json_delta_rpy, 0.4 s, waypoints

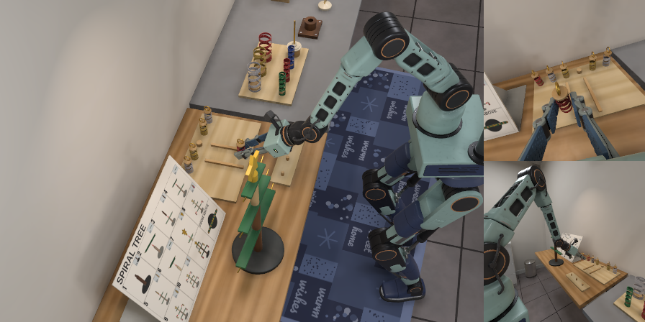R 634 56 929, 76 -21 -61, -27 -96 -1, 27. Base. Camera 540 1231 2435, 5 -60 -80, -100 -2 -5

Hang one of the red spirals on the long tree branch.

{"arm": {"position": {"x": -117.0, "y": 103.4, "z": 2.2}, "rotation": {"roll": 0.1, "pitch": 0.7, "yaw": -2.4}, "grip": 0.16}, "base": {"forward": 0.0, "left": 0.1, "turn_left": 0.0}}
